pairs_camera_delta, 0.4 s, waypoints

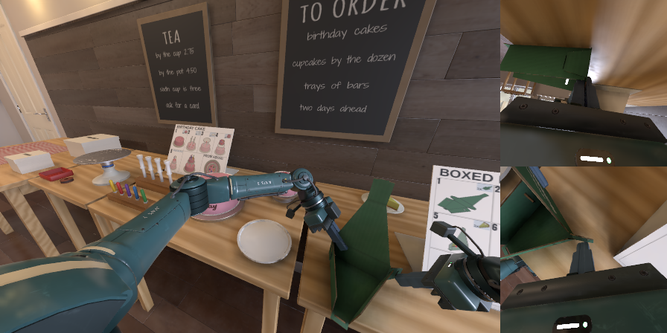R 360 266 390, -29 55 78, 86 -20 46, 0. L 253 214 458, 53 83 -13, 64 -29 71, 2. Base. Head 32 23. Camera 430, 0 -92 -39

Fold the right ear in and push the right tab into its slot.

R: position x=+5 y=+8 z=-18 rotation rx=+0.0 ry=-1.4 rz=-0.6 | L: position x=+1 y=+0 z=+0 grip=+3 | base forward=+0 left=+0 turn_left=+0.0
